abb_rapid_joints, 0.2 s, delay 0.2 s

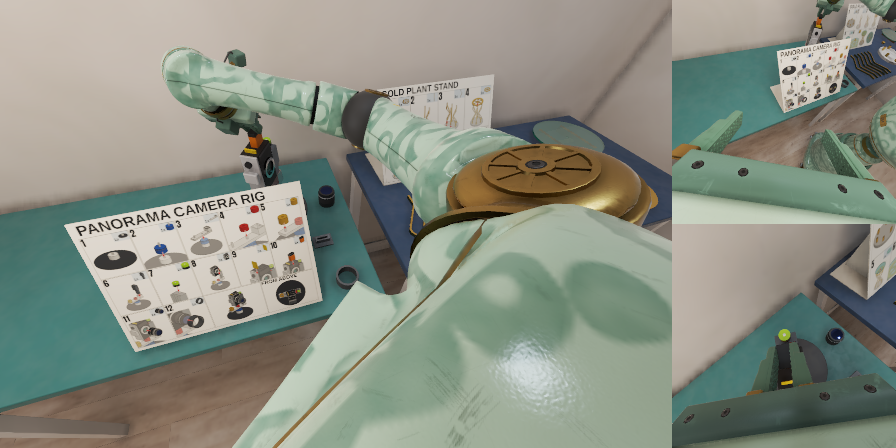R joints 74 42 -60 83 85 -139 -35, 586 -410 289, 24 -59 -77, -93 -38 0, 17. L joints 69 67 -41 93 -91 98 -79, 490 311 411, 23 -72 -65, -96 -29 -2, 110. Torso joints 389. Base. Head -54 50. Camera 94 -62 621, 37 -52 -77, -81 -58 0
T_ROB_R: MoveAbsJ [73.8,41.5,-60.2,83.4,84.7,-139.0,-34.7], vmax, fine, tool0;
T_ROB_R: g_MoveTo 17.0;
T_ROB_L: MoveAbsJ [69.1,67.4,-41.4,93.0,-91.4,98.1,-78.7], vmax, fine, tool0;
T_ROB_L: g_MoveTo 110.0;
Set_torso [388.9];
Set_base [0.0,0.0,0.0];
Set_head [-54.3,50.5];

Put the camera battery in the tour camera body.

T_ROB_R: MoveAbsJ [71.5,41.6,-60.7,83.2,81.0,-135.0,-36.2], vmax, fine, tool0;
T_ROB_R: g_MoveTo 0.0;
Set_base [-0.2,0.0,0.0];
